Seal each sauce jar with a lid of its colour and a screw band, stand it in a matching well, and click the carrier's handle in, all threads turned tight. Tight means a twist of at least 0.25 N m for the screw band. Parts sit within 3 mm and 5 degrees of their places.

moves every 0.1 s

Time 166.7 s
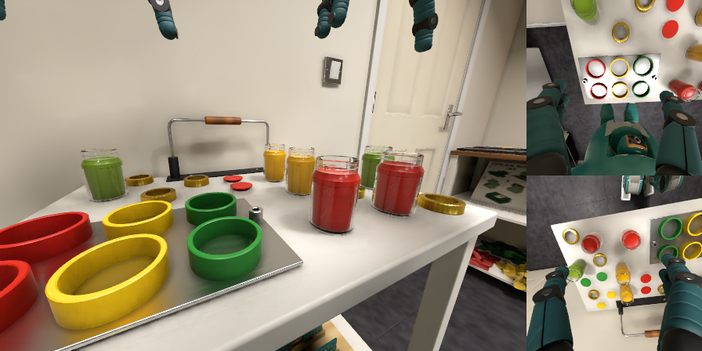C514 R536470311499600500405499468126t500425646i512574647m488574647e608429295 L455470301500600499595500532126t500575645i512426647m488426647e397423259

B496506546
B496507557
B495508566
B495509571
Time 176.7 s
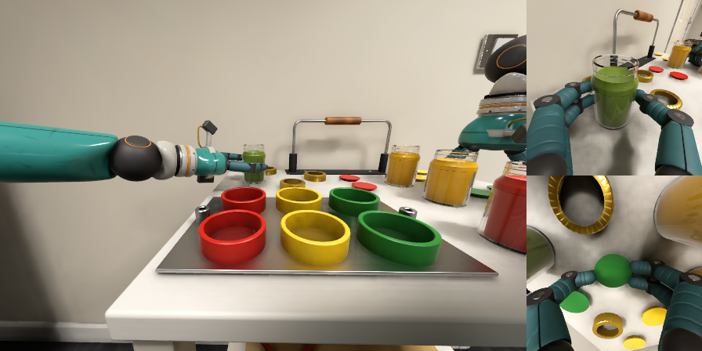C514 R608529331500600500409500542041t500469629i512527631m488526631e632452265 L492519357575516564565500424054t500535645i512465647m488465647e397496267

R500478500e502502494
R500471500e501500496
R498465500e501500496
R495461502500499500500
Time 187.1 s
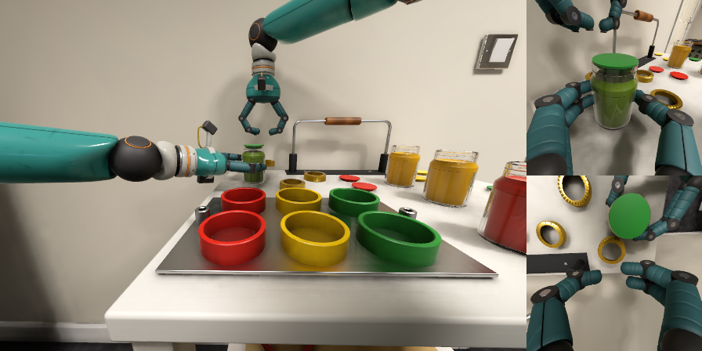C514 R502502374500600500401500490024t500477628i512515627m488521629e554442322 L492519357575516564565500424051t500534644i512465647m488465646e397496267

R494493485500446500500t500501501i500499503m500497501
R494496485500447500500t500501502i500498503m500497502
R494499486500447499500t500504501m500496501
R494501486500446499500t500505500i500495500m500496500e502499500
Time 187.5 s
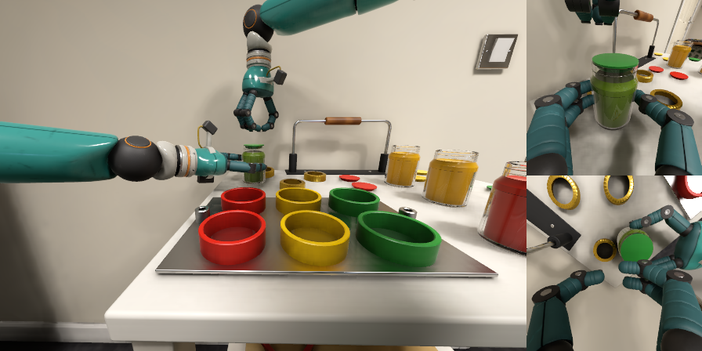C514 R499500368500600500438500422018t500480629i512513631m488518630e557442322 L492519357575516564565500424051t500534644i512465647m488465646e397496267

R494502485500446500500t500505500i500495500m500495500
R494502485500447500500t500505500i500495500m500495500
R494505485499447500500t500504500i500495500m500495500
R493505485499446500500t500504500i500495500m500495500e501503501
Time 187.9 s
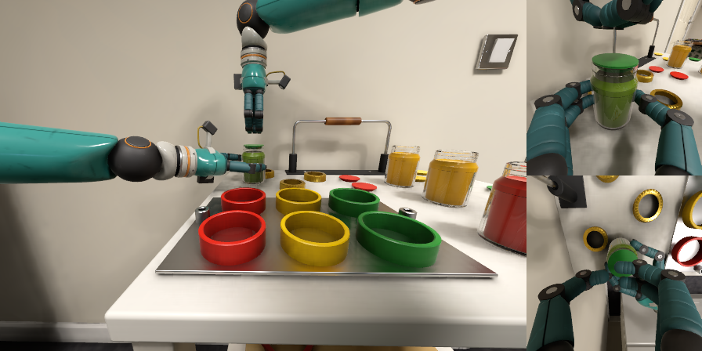C514 R496501362500600500512500401007t500485630i512507631m488512630e559443322 L492520357575516564565500424051t500534644i512465647m488465646e397496267

R494507485500446500500t500504500m500495500e502503501
R494506486501450500500t500504500m500495500e503504501
R497505492500469500500t500505500m500495500e502505501
Rt500505500m500496500e500500500
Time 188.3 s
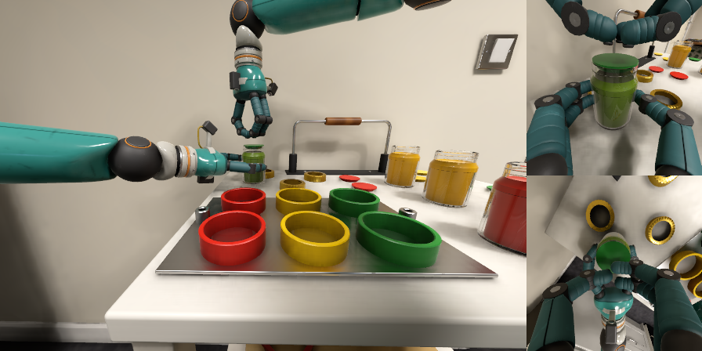C514 R494504357500600500571500429000t500490630i512504631m488507631e559444323 L492520357575516564565500424051t500534644i512465647m488465646e397496267

R500501500500498500500t500505500
Rt500502498i500498499m500498499 Lt500458481i500538486
Rt500505496i500495497m500495497
Rt500508494i500493496m500493496
Rt500506496i500495497m500495497
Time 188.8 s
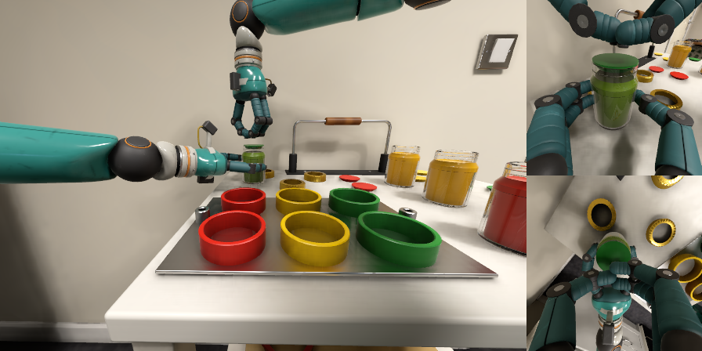C514 R494504357500600500572500431000t500495628i512502629m488502629e559444323 L492520357575516564565500424051t500534644i512465647m488466646e397496267

Rt500501500i500499500m500499500
Rt500499501i500501501m500501501
hold
hold
hold
Ri500499499
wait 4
R500487500i500500499
R500474500500501500500t500493503i500508504m500508504
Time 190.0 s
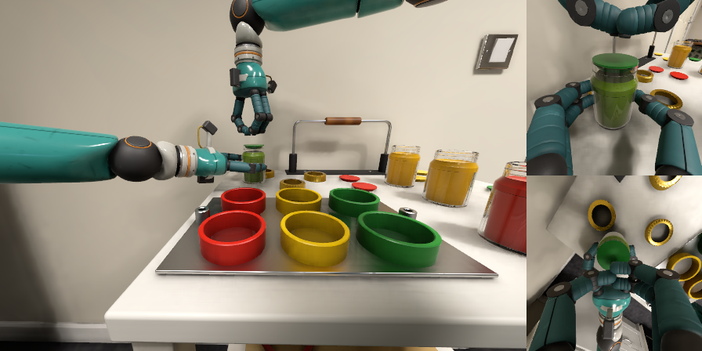C514 R494500357500600500572500431000t500494629i512503630m488504630e559444323 L492520357575516564565500424051t500534644i512465647m488466646e397496267

R500465500500504500500t500479510i500523510m500523510
R500465500500506500500t500468512i500534512m500535512
R500467499500506500500t500470510i500531509m500531509
R500473499500505500500t500481504e496486495
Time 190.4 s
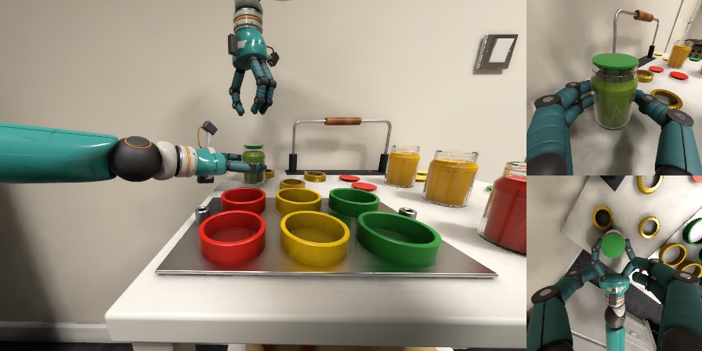C514 R494486356500600500566500425055t500463641i512535642m488536643e558438321 L492520357575516564565500424051t500534644i512465647m488466646e397496267

R500485500
Rt500497500
R500500500
Ri500501500
hold
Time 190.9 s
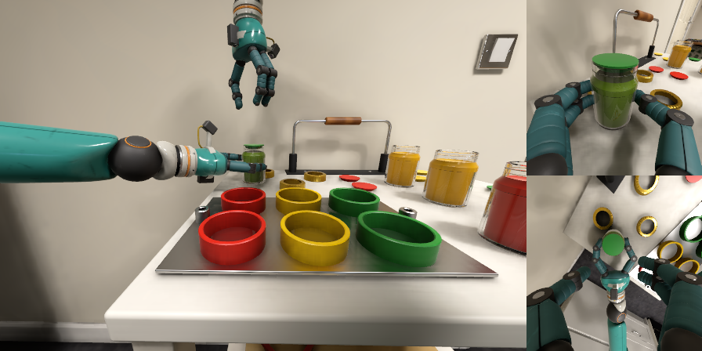C514 R494483357500600500565500424065t500458642i512540643m488541643e557436320 L492519357575516564565500424051t500534644i512465647m488466646e397496267

hold
R502505504500522500500
R504510508500544500500
R505513510499552500500e500500500
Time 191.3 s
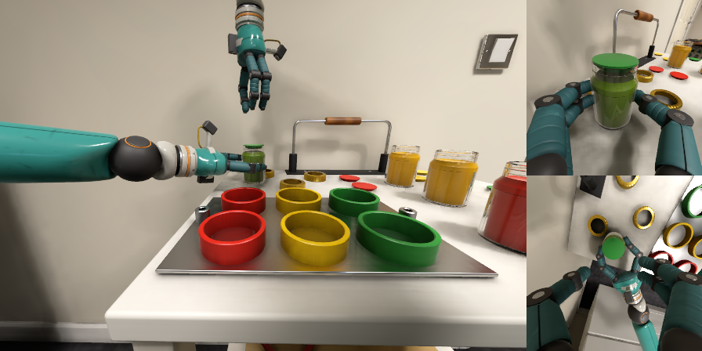C514 R495486359500600500530500404066t500458642i512541643m488541643e557436320 L492519357575516564565500424051t500534644i512465647m488466646e397496267

R504513510500553500500e500499499
R504512509500553500500
R505513509500553500500
R505513509500552500500e500500500
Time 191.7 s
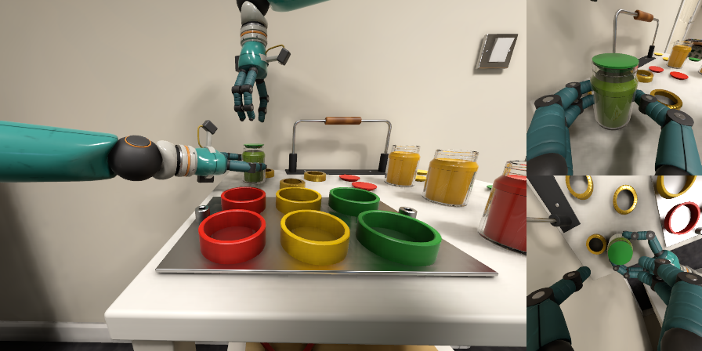C514 R497492363500600500453500412066t500458642i512541643m488541643e557437321 L492519357575516564565500424051t500534644i512465647m488466646e397495268

R505514509500553500500e499499500
R504513509500553500500e499501500
R505514509500553500500e499502501
R504514509500553500500e498503501
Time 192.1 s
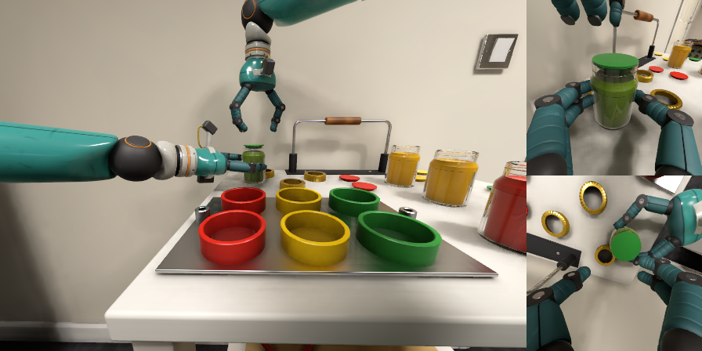C514 R499498366500600500404500471066t500458642i512541643m488541643e557437321 L492520357575516564565500424051t500534644i512465647m488466646e397496267

R504515510500553500500e498504501
R505517510501552500500e499504501
R505516509501552500500e499503501
R505518509500553501500e498506503
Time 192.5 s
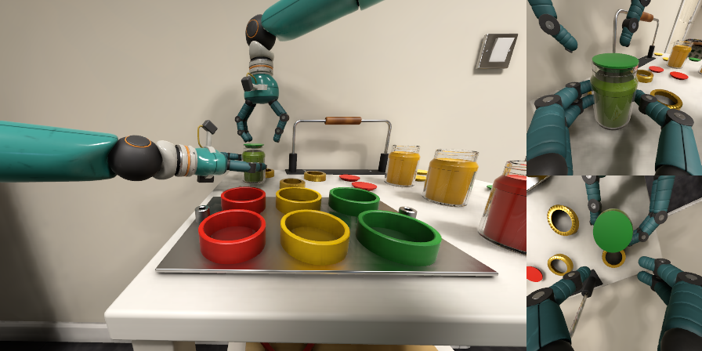C514 R501505371500600500411500546066t500458642i512541643m488541643e556439321 L492519357575516564565500424051t500534644i512465647m488466646e397495268

R504520509500552501500e498506502
R504524508500546500500e497509503
R503524506500537500500e497508502
R502515504500522500500
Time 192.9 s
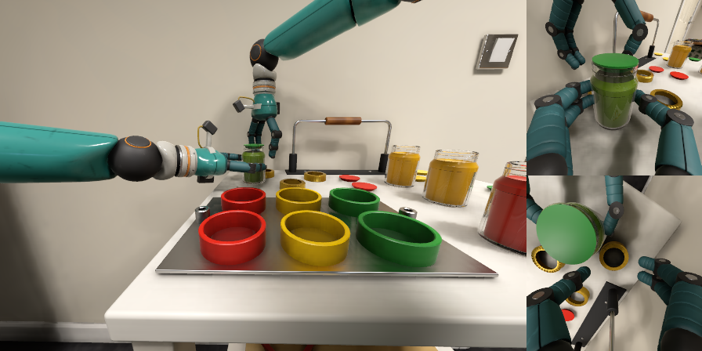C514 R503515374500600500455501589066t500458642i512541643m488541643e554442322 L492519357575516564565500424051t500534644i512465647m488466646e397495267

R501505501
hold
hold
hold
R499509500
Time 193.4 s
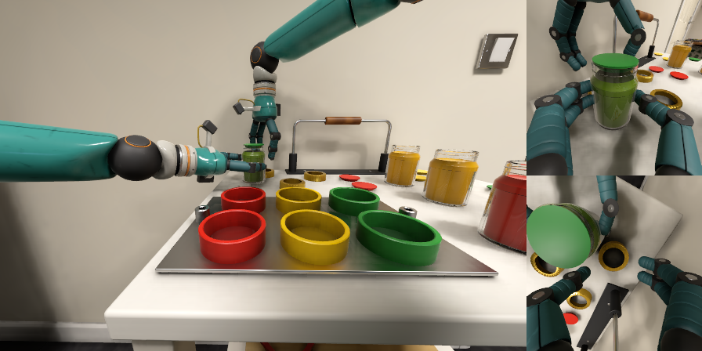C514 R503515374500600500457500590066t500458642i512541643m488541643e554443322 L492519357575516564565500424051t500534644i512465647m488466646e397495268

R499519500
R499523499
R499520499
R500516499
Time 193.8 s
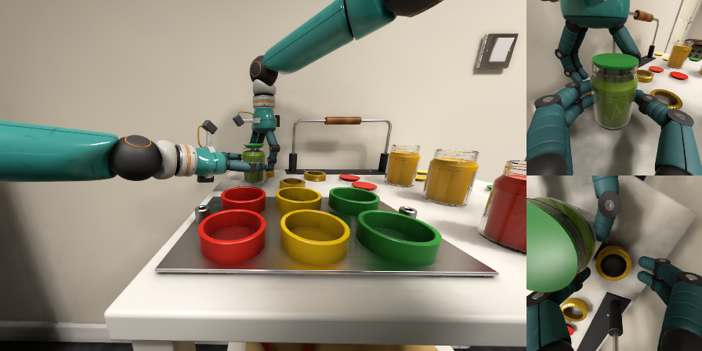C514 R503523374500600500457500590066t500458642i512541643m488541643e554447324 L492519357575516564565500424051t500534644i512465647m488466646e397495268

R500512500
R500506500
R500502500
hold
hold
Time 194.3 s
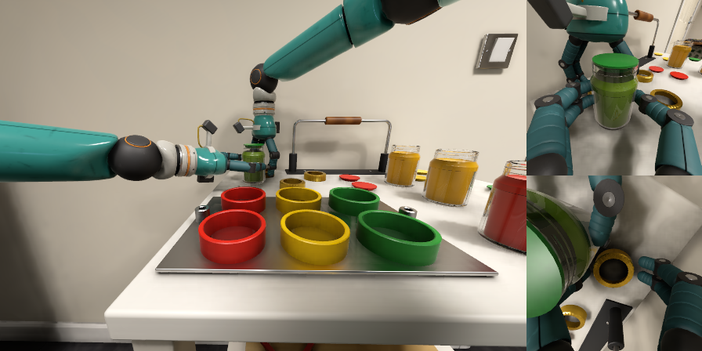C514 R503526374500600500457500590066t500458642i512541643m488541643e554448324 L492519357575516564565500424051t500534644i512465647m488466646e397495268

R500502500t500504494i500495493m500495493
R500504500t500505493
R500506500i500496493m500496493
R500506500t500502496i500496493m500496493
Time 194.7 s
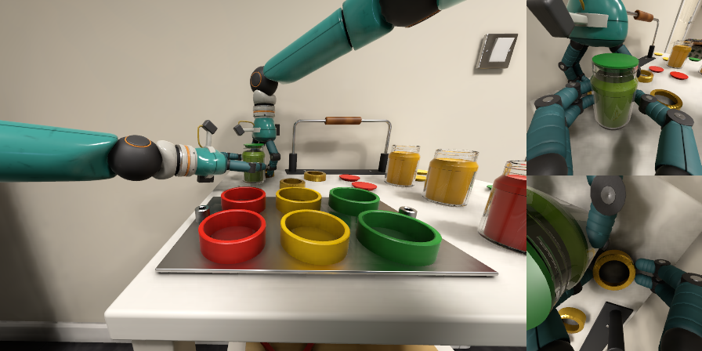C514 R503528374500600500457500590055t500463635i512535636m488535636e554449324 L492519357575516564565500424051t500534644i512465647m488466646e397495268

R499504500t500501498i500496494m500496494
R499503500i500495496m500495496
Rt500498504i500500501m500500501
Rt500503504i500499501m500498501
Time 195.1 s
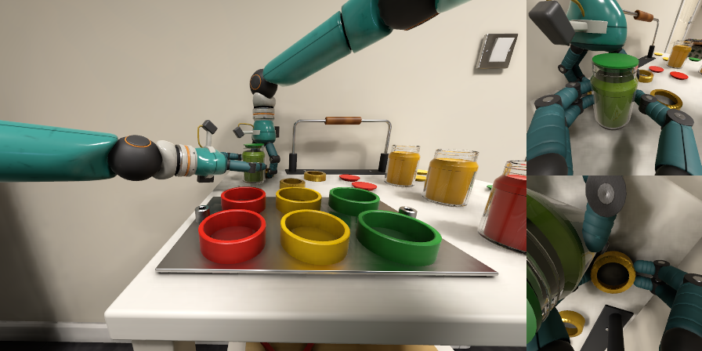C514 R503529374500600500457500590054t500462635i512532632m488533632e554450324 L492519357575516564565500424051t500534644i512465647m488466646e397495268

Rt500509502i500496500m500495500
Rt500513500i500492498m500492498
R500501501
R500492501t500512495i500491496m500491496
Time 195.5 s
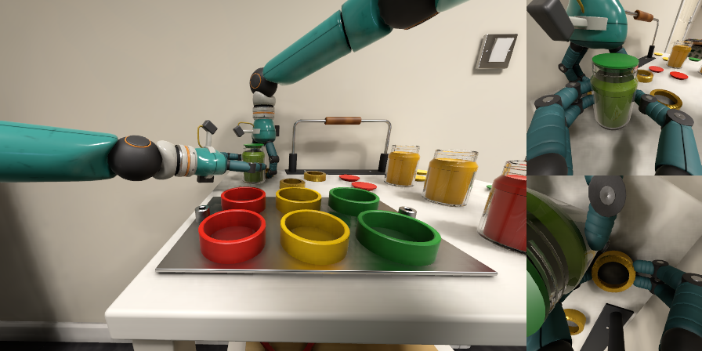C514 R503528373500600499457501590050t500464638i512531632m488532632e553450324 L492519357575516564565500424051t500534644i512465647m488466646e397495268

R500481501t500512494i500492496m500492496e502488497
R500468500e502482496
R501461500e502479494
R500455499500499500500
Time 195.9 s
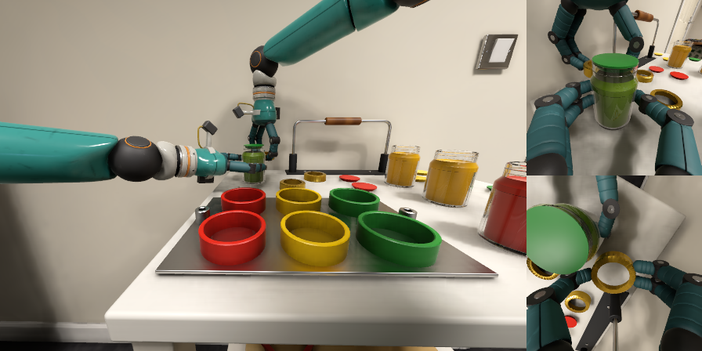C514 R503515374500600500456500590050t500464635i512531631m488531631e554443323 L492519357575516564565500424051t500534644i512465647m488466646e397495267

R500454499500494500500
R498464496500477500500
R496479493500459500500
R495489491500450499500e502496498
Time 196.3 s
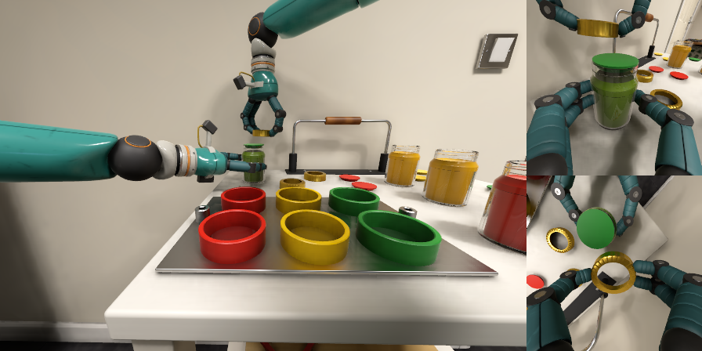C514 R501501372500600500423500564050t500464635i512531631m488531631e555438321 L492519357575516564565500424051t500534644i512465647m488466646e397495268

R496493491500448499500e502497499
R495495491500448500500e503500500
R495497491500448500500e503500500
R496499491500448500500e503502501
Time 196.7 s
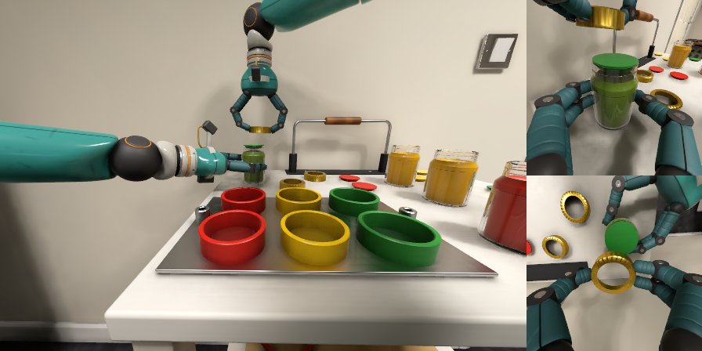C514 R499499368500600500400500492050t500464635i512531631m488531631e556438321 L492519357575516564565500424051t500534644i512465647m488466646e397496267

R496499491500448500500t500512496i500493499m500493499e504503501
R496500491500448499500e502503501
R495500490500448499500e501503501
R495501490499448500500e502504501
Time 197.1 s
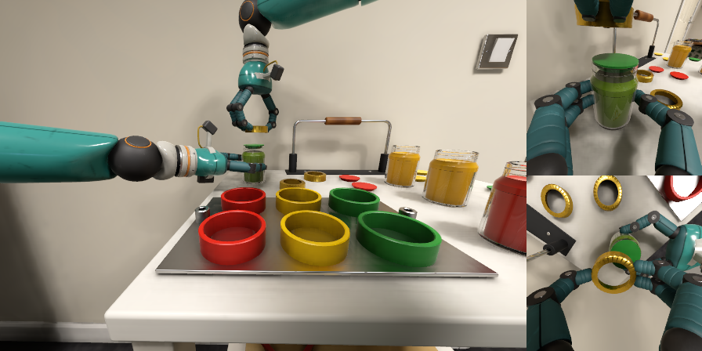C514 R497499364500600500434500425050t500465635i512531631m488532631e558439321 L492519357575516564565500424051t500534644i512465647m488466646e397495267

R495501491499448500500e502505501
R495501492500448500500e502504501 Lt500458482i500538485
R495503491500448500500e502504501
R495503491500448500500e501503501
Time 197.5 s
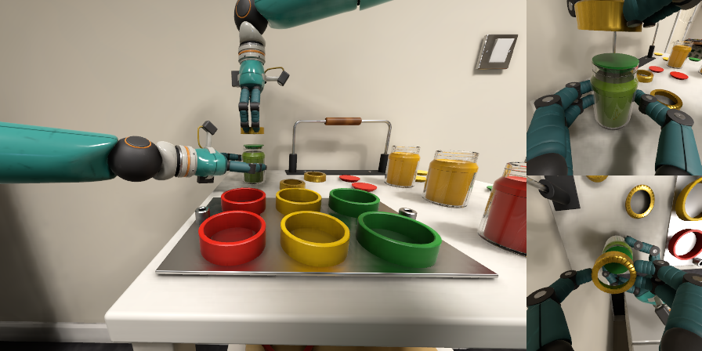C514 R495500360500600500505500400050t500465635i512531631m488532632e558441322 L492520357575516564565500424051t500534645i512465646m488466646e397496267

R496506491500449500500e501506502
R496507491500451500500e502507502
R497509492500457500500e502507502
R498506496500474500500
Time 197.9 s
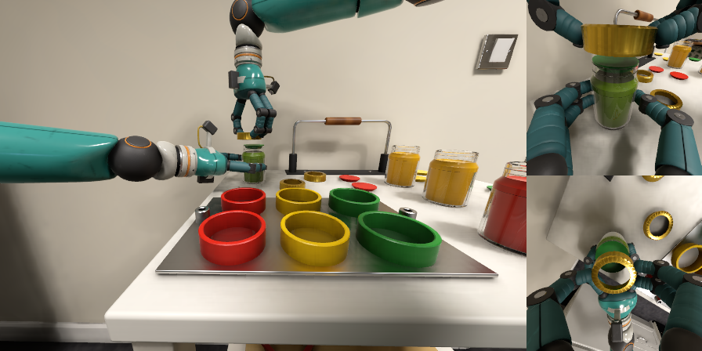C514 R494504356500600500566500424050t500465635i512531631m488532632e559443323 L492520357575516564565500424051t500534645i512465646m488466646e397496267

R499503499500490500500
hold
hold
hold
R504501504500501501500
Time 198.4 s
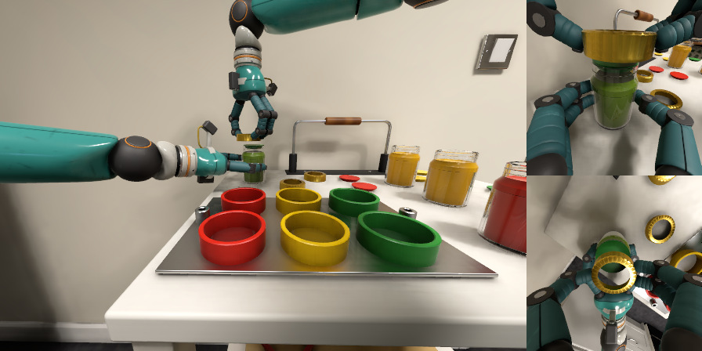C514 R494504356500600500568500427050t500465635i512531631m488532632e559444323 L492520357575516564565500424051t500534645i512465646m488466646e397496267

R507502507
R507503507500500501500
R504503505500500501500
R501504502500500501500
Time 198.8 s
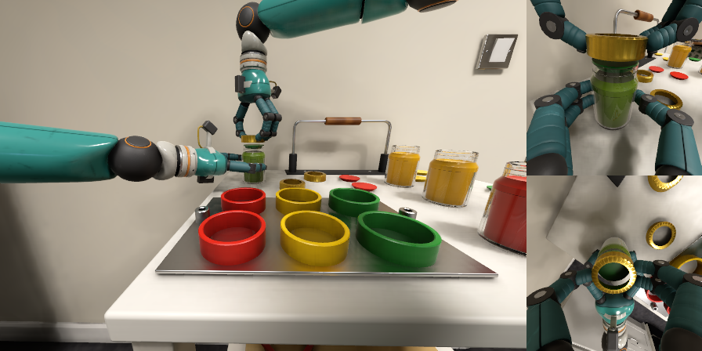C514 R496505359499600500568501427050t500465635i512531631m488532632e561445323 L492520357575516564565500424051t500534645i512465646m488466646e397496267

R500505500
R500506500
R500506500
R500507500
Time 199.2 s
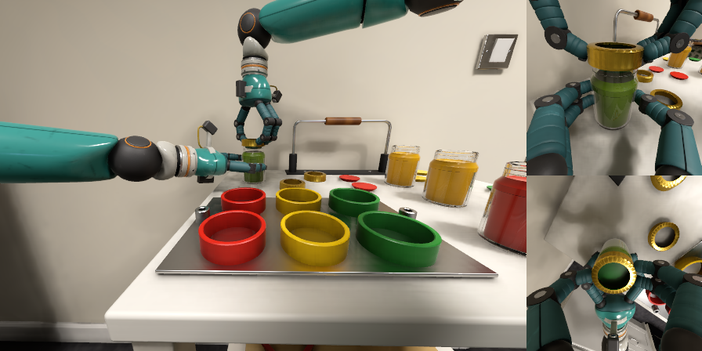C514 R496507359498600500568501427050t500465635i512531631m488532632e561446323 L492520357575516564565500424051t500534645i512465646m488466646e397496267

R500506500500504500500
R500504500500524500500
R501504500500545500500e500496499
R501503500500556500500e500493498
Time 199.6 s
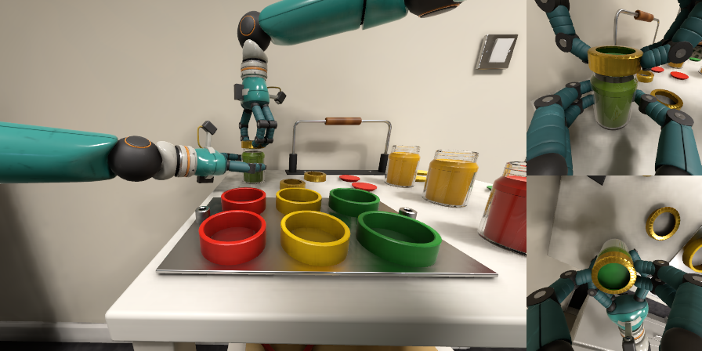C514 R496508359498600501540502408050t500465634i512531631m488532631e561446323 L492519357575516564565500424051t500534645i512465646m488466646e397496268

R501503500500558500500
R501503500500559500500e498495499
R501503500500559500500
R501503500500559500500e495493499
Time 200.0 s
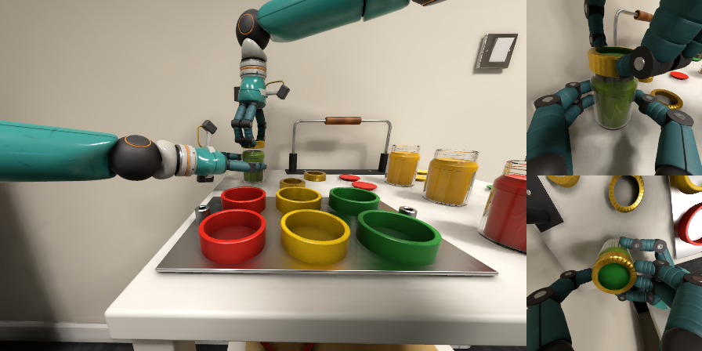C514 R496508359499600502458502409050t500465634i512531631m488532631e561443323 L492519357575516564565500424051t500534645i512465646m488466646e397495268

R501503500500559500500
R501503500500559500500
R501503500499559500500e495495499
R501503500499559500500
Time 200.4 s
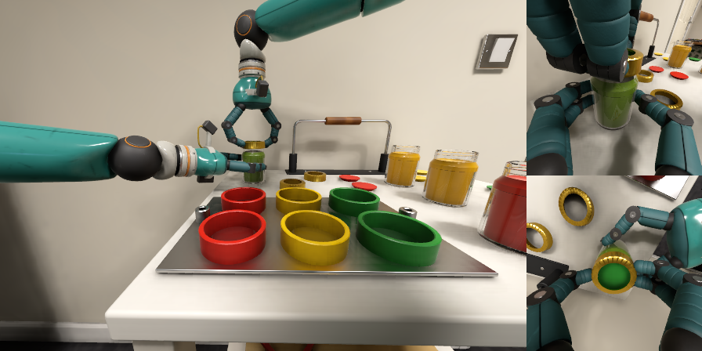C514 R496509359501600502404501473050t500465634i512531631m488532631e559441322 L492519357575516564565500424051t500534645i512465646m488466646e397496267

R501503500500559500500e494492498
R501503501500559499500
R501503501500559499500
R501504501500559500500e497495498
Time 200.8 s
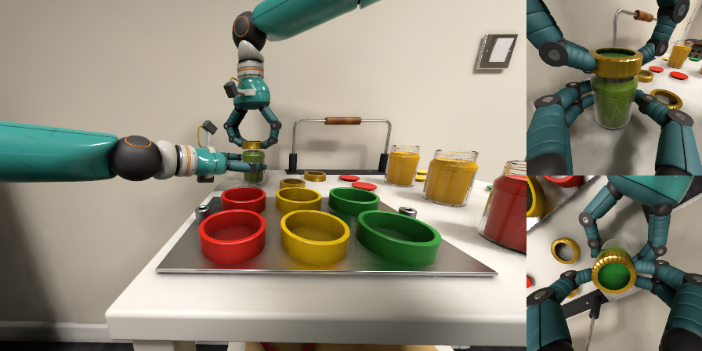C514 R496509359502600500417501555050t500465634i512531631m488532631e557438321 L492519357575516564565500424051t500534645i512465646m488466646e397495268

R501504500500559500500e496494498
R501503500500558500500e496494498
R501503501500558500500
R501503501499559500500e496495498
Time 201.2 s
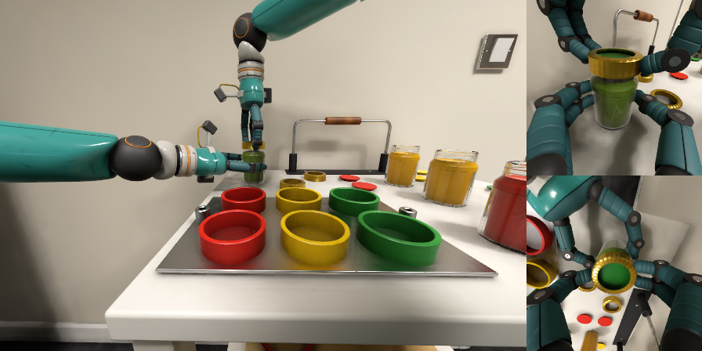C514 R496509359501600499487501599050t500465634i512531631m488532631e555435320 L492519357575516564565500424051t500534645i512465646m488466646e397495268

R501503501499559500500
R501503501500559500500e496492497
R501503501500559500500
R502503500500559500500t500512496m500493500
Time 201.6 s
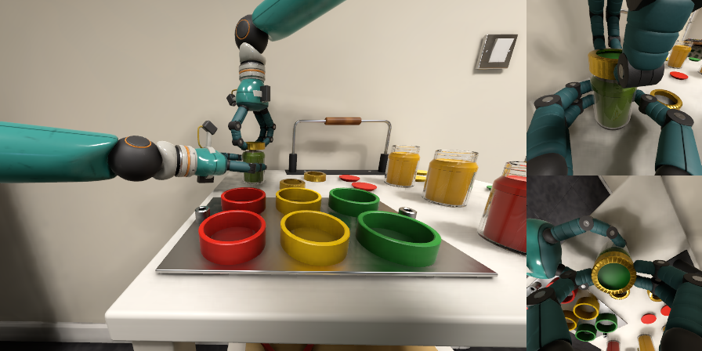C514 R496509359500600498567502574050t500465634i512531631m488532631e554432319 L492519357575516564565500424051t500534645i512465646m488466646e397496268

R502503501500559500500e496491496
R501503501500559500500
R501503501500555500500
R501503501500535500500
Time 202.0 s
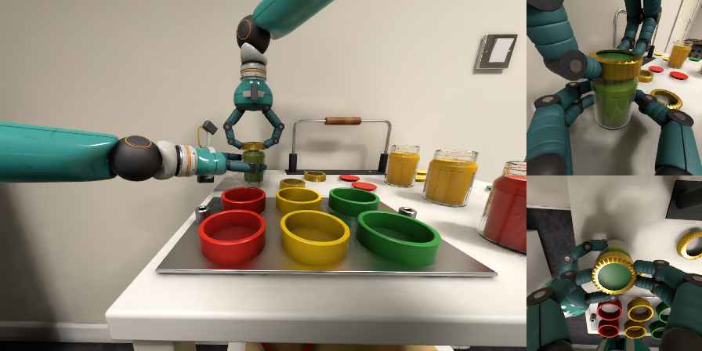C514 R496509359499600499600501500050t500465634i512531631m488532632e553428317 L492519357575516564565500424051t500534645i512465646m488466646e397496268

hold
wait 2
R501502500t500506499i500496500m500496500
R501500500500501500500t500499500i500499500m500499500
R501499500501501499500t500499501i500501502m500501502
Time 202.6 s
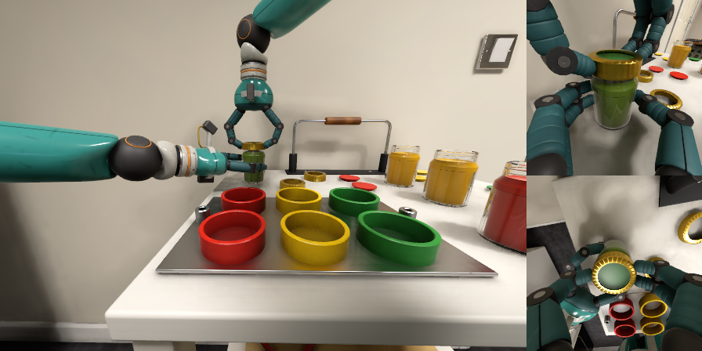C514 R496509359499600499599501488051t500464634i512532632m488532632e553428317 L492519357575516564564500424051t500534645i512465646m488466646e397495268

R500498500501496499500t500497504i500503504m500503504e497496498
R500497500501477499500t500497505i500504506m500504506
R500496500500456500500t500494508i500507510m500506509
R500498500499446500500t500497505i500506508m500505507e506508504
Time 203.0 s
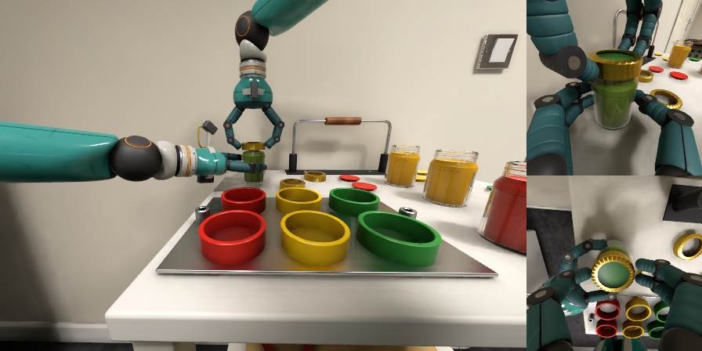C514 R496508359500600500598500521060t500460640i512536638m488537638e553428317 L492519357575516564565500424051t500534645i512465646m488466646e397496267

R500499500500444500500t500499502i500504505
R500500499500444500500m500501501
R500500500500444500500e504508504
R500500500500444500500t500501499
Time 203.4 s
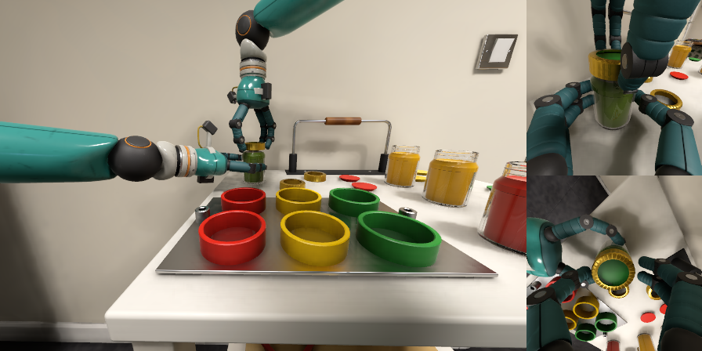C514 R496508359500600500550500587065t500458642i512541643m488540643e555432319 L492519357575516564565500424051t500534645i512465646m488466646e397496267

R499500500500443500500t500499500
R500501500500444500500t500499500e503509504
R500500500500444500500t500499500
R500500499500443500500e502505502
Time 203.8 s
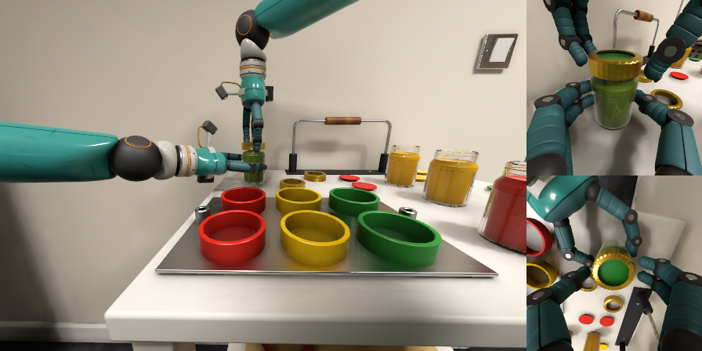C514 R496508359500600500469500595066t500458642i512541643m488540643e557436320 L492519357575516564565500424051t500534645i512465646m488466646e397495268

R500500499500444500500
R500500500500444500500
R500500500500444500500e501507503
R500500501500444500500
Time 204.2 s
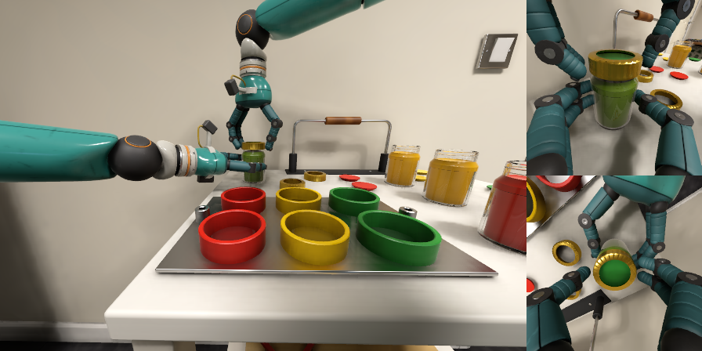C514 R496508359500600500409500541066t500458642i512541643m488540643e559438321 L492519357575516564565500424051t500534645i512465646m488466646e397495268

R499500500500443500500
R500500500500444499500e500506502
R500500500500444500500
R500499500500443500500e502504501
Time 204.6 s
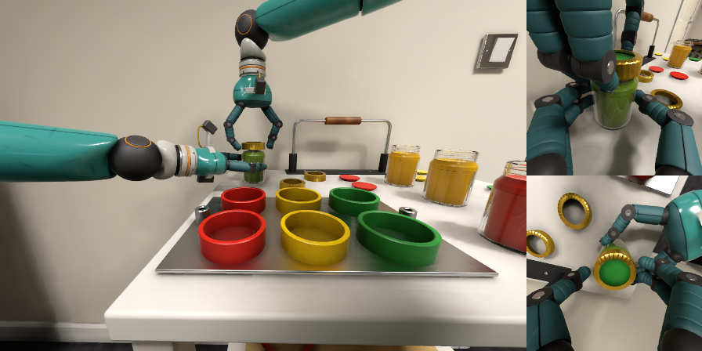C514 R496507359500600500408500460066t500458642i512541643m488540643e559441322 L492519357575516564565500424051t500534645i512465646m488466646e397495268

R501501500500444500500
R499500499500444500500e501504501
R499501499500444500500
R500500500501443500500e501503501
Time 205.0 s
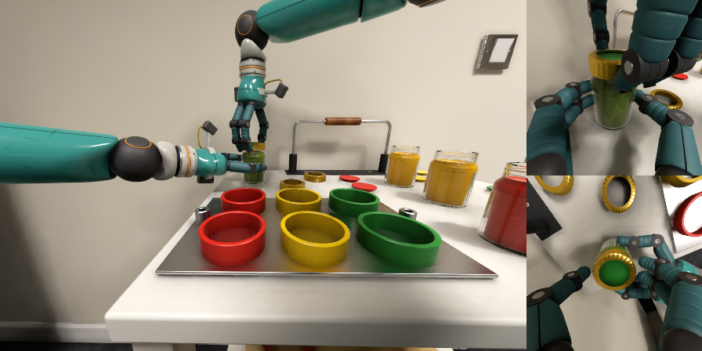C514 R496508359500600500468500405066t500458642i512541643m488540643e560444323 L492520357575516564565500424051t500534645i512465646m488466646e397496267

R500500500500447500500
R500499500500467500500
R500500500500488500500 Lt500458483m500538486
hold
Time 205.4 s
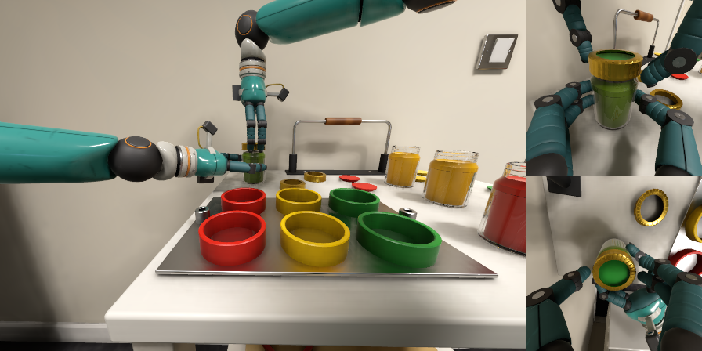C514 R496508359500600500518500402066t500458642i512541643m488540643e560445323 L492520357575516564565500424051t500534645i512465646m488466646e397496267

hold
R500501500t500502497i500496494m500496494
R500502500t500508492i500488488m500488488
R500503500t500512488
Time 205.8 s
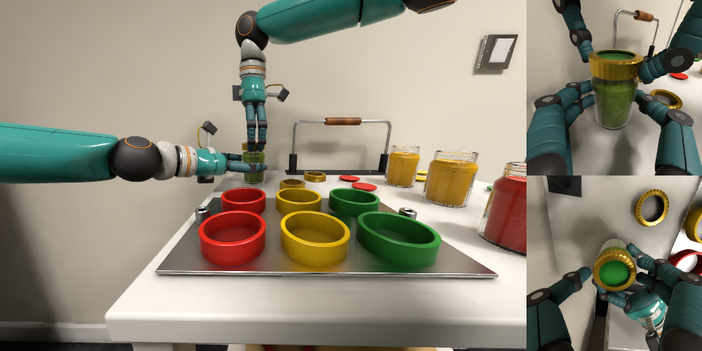C514 R496508359500600500518500402058t500461639i512536638m488535638e560445323 L492520357575516564565500424051t500534645i512466646m488466646e397496267

R500504500i500497493m500497493
R500503500t500510498i500499502m500499502
R500501500500504500500t500517502i500488501m500488501
R500501500500523500500t500528496i500477497m500478497
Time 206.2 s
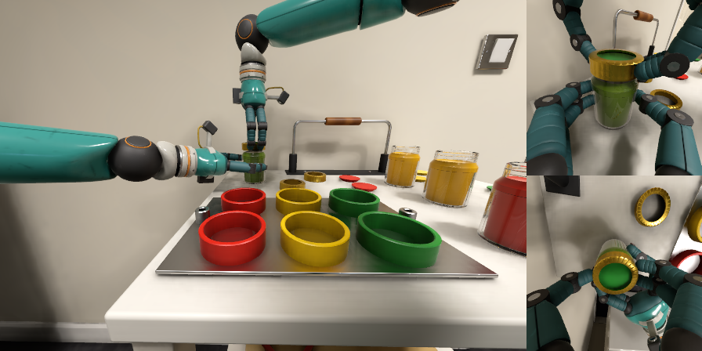C514 R496509359500600500516500401051t500466635i512534635m488534634e560446323 L492520357575516564564501424051t500534645i512466646m488466646e397496267

R500502500500544500500t500531491i500473491m500473491e499496499
R500503500500555500500t500532487i500474486m500474486 Lm500536487
R500503500500557500500t500531481e498495499
R500503500500557500500
